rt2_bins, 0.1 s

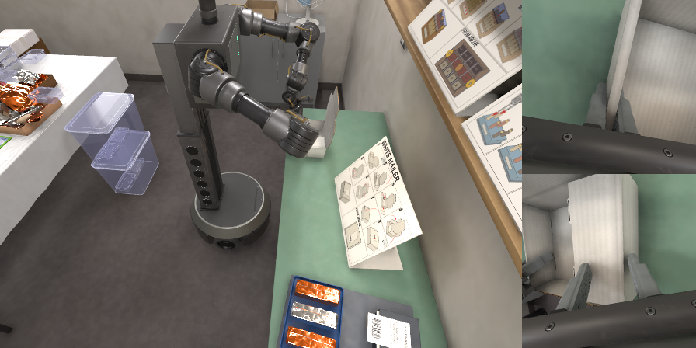R 434 -102 78, 34 43 -84, 14 -90 -41, 48. L 448 98 26, 38 -1 -92, -4 -100 0, 9. Base. Camera 339 -1091 978, -7 65 -75, 100 8 -2

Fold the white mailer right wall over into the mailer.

0 128 129 126 117 128 124 137 128 128 128 128 128 128 241 128 128 128
